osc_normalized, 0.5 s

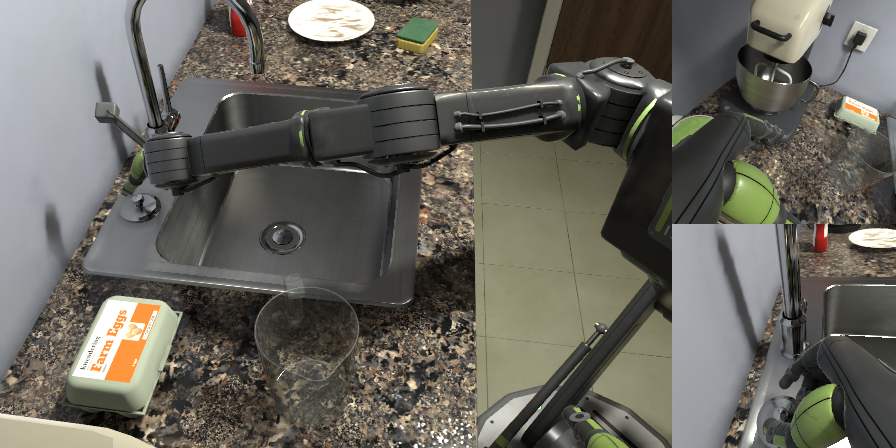R 565 -668 240, 44 -48 -76, -78 -62 -6, 20, tips 15 23 124, 15 71 125, 6 43 75, -10 40 66, -21 39 60. L 509 39 411, -15 -74 -65, -99 12 9, 96, tips 15 12 123, 21 -106 124, 4 -106 125, -13 -107 122, -28 -104 102. Camera 773 135 923, -42 -56 -72, -80 60 0

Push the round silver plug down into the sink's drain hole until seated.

[0.003, -0.007, -0.201, 0.001, 0.001, 0.015, 0.63, 0.006, 0.001, 0.000, 0.001, 0.006, 0.000, 0.000, 0.000, -0.007, -0.006, 0.000, 0.003, 0.000, 0.000, 0.000, 0.000, 0.000, 0.000, 0.000, 0.000, 0.000, -1.00, 0.000, 0.000, 0.000, 0.000, 0.000, 0.000, 0.000, 0.000, 0.000, 0.000, 0.000, 0.000, 0.000, 0.000, 0.000]
